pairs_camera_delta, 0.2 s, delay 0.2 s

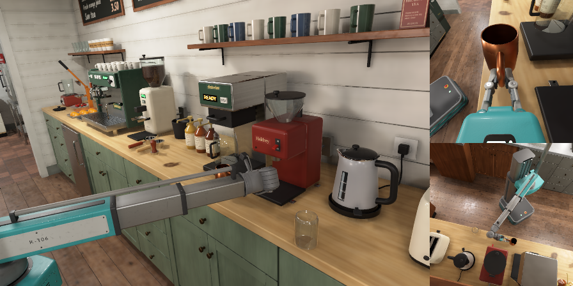R 74 149 1173, -58 12 80, 76 -28 59, 10. Camera 627, -7 -94 -33

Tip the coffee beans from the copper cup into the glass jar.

position x=-18 y=+22 z=-61 rotation rx=+1.0 ry=+12.5 rz=+4.5 grip=-10
